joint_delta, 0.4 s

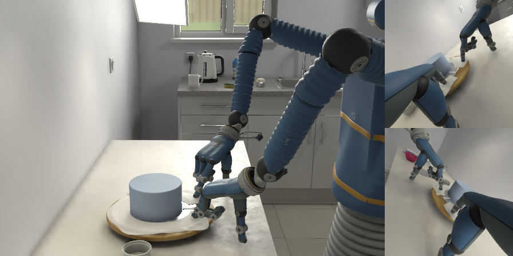R joints 114 8 22 105 -30 24 -21, 663 -22 49, 12 12 -99, 67 72 17, 109, tips 26 -18 196, 27 164 198, 10 70 120, -18 64 106. L joints 118 38 15 113 -33 23 -34, 647 273 50, 14 -10 -98, -82 54 -17, 111, tips 26 18 196, 27 -169 196, 11 -70 120, -18 -65 106. Torso joints 278. Camera 702 1648 765, 2 -96 -27, -100 -2 0

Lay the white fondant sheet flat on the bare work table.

R504529490521480502494495t500500500i500490503m500500500r500500500 L511531486506479482495495t500500500i500509503m500500501r500500501
